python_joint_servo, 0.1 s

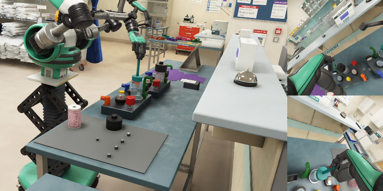R joints 130 18 -105 91 88 -102 112, 509 -58 297, 0 0 -100, 68 -73 0, 7, tips 15 36 124, 24 57 125, 6 59 124, -10 42 57, -22 41 53. L joints 118 60 -61 107 87 -108 44, 426 252 447, 0 0 -100, -100 0 0, 96, tips 15 12 123, 21 -106 124, 4 -106 125, -13 -107 122, -28 -104 102. Torso joints 273. Base. Camera 818 -1459 575, -18 93 -33, 97 21 8
right.servo_j([2.265, 0.322, -1.833, 1.595, 1.539, -1.777, 1.957])
right.gripper.move(0.007)
right.move_thumb(0.015, 0.036, 0.124)
right.move_index(0.024, 0.057, 0.125)
right.move_middle(0.006, 0.059, 0.124)
right.move_ring(-0.010, 0.042, 0.057)
right.move_little(-0.022, 0.041, 0.053)
left.servo_j([2.054, 1.054, -1.056, 1.863, 1.526, -1.887, 0.767])
left.gripper.move(0.096)
left.move_thumb(0.015, 0.012, 0.123)
left.move_index(0.021, -0.106, 0.124)
left.move_middle(0.004, -0.106, 0.125)
left.move_ring(-0.013, -0.107, 0.122)
left.move_little(-0.028, -0.104, 0.102)
torso.move(0.273)
base.move(0.000, 0.000, 0.000)

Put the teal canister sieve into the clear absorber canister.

right.servo_j([2.262, 0.333, -1.831, 1.611, 1.533, -1.764, 1.973])
right.gripper.move(0.000)
right.move_thumb(0.016, 0.041, 0.123)
right.move_index(0.023, 0.053, 0.124)
right.move_middle(0.006, 0.057, 0.124)
right.move_ring(-0.010, 0.043, 0.057)
right.move_little(-0.021, 0.041, 0.053)
